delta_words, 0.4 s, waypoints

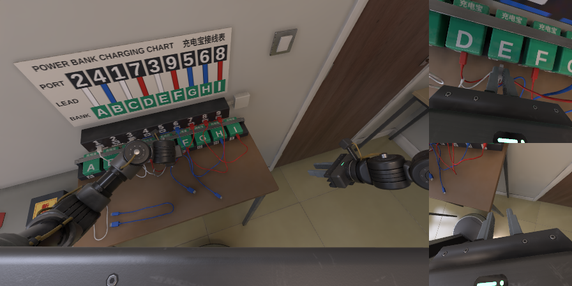R 350 608 299, -40 81 43, 73 0 68, 27. L -191 714 413, -14 89 44, 95 0 31, 11. Base. Head 0 56. Camera 771, 0 83 56, 100 0 0

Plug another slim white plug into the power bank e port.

R right 0 L left 2 away 6 close 11 B500500500
